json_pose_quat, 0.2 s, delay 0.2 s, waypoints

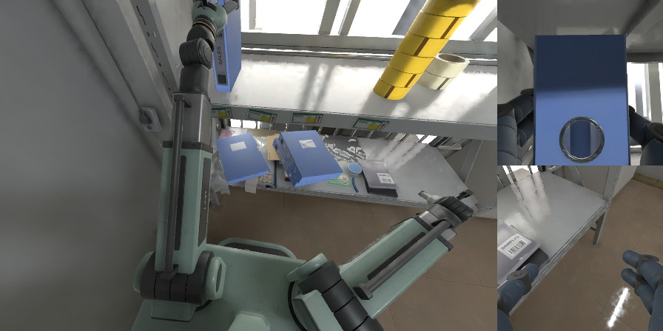R 424 -686 220, 44 -62 -64, -78 -63 7, 96, tips 0 -57 145, 12 56 147, -12 56 147. L 685 198 769, 93 -1 37, 1 -100 -8, 52, tips 0 35 145, 12 -34 147, -12 -33 146. Camera 34 11 830, 61 9 -79, 15 -99 0
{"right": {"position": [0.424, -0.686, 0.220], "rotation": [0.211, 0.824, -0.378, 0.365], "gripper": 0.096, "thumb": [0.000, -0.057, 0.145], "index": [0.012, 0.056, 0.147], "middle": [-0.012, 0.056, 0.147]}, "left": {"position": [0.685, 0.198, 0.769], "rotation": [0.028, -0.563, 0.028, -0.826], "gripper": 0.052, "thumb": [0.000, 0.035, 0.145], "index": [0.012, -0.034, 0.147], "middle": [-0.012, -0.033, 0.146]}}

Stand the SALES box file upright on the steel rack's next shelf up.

{"right": {"rotation": [0.208, 0.828, -0.371, 0.365]}, "left": {"position": [0.685, 0.198, 0.768], "rotation": [0.025, -0.560, 0.028, -0.827], "gripper": 0.037, "thumb": [0.000, 0.004, 0.134], "index": [0.012, -0.007, 0.139], "middle": [-0.012, -0.009, 0.140]}}
